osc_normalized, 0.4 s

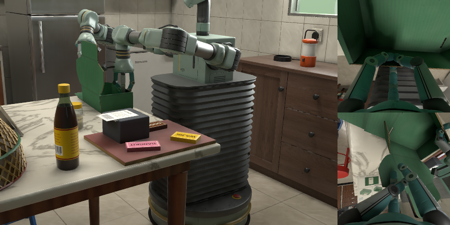R 568 -140 157, 30 51 -81, -7 86 51, 29, tips 0 34 130, 13 12 155, -14 8 155. L 461 37 56, 0 0 -100, 54 -84 0, 0, tips 0 5 145, 6 -3 145, -7 -6 146. Base. Camera 1194 1570 453, -51 -81 -27, -85 53 2

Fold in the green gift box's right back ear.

[0.043, 0.019, -0.001, -0.011, 0.000, 0.058, 0.57, 0.000, 0.000, 0.000, 0.000, 0.000, 0.000, -0.008, -0.002, 0.002, 0.000, 0.000, 0.000, 0.000, 0.000, 0.000, 0.61, 0.000, 0.000, 0.000, 0.000, 0.000, 0.000, 0.000, 0.000, 0.000, 0.000, 0.000, 0.000]
